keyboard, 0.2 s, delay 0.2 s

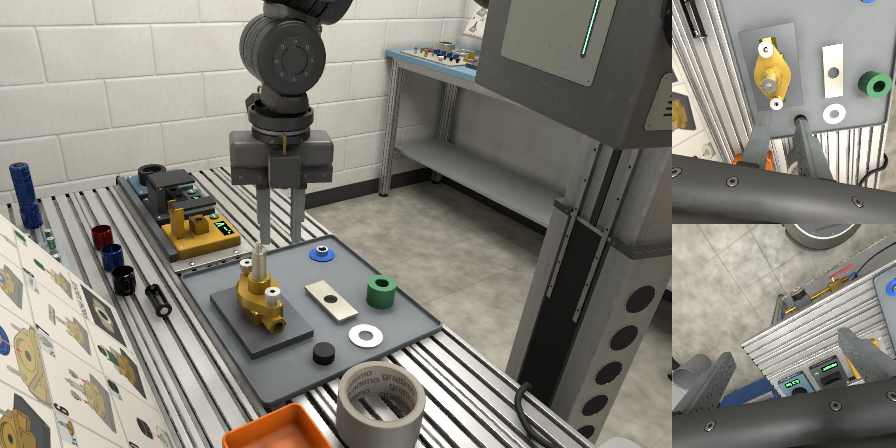R -48 195 1011, 0 100 0, 29 0 -96, 110. L -49 306 536, 0 100 0, 98 0 20, 25. Base. Camera 1325, 3 48 88, 100 -6 0

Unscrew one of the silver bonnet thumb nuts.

L> a1 f29 s1 e2
